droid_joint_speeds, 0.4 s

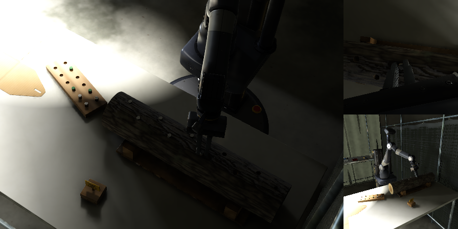R joints -25 33 73 0 53 0, 574 238 170, 31 15 -94, 42 -91 0, 14. Torso joints 429. Base. Camera 1346 561 1519, -50 -28 -82, -55 84 5

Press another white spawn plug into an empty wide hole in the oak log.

[0.00, 0.02, -0.03, 0.00, 0.02, 0.00, 0.76, 0.000, 0.000, 0.000, 0.000]
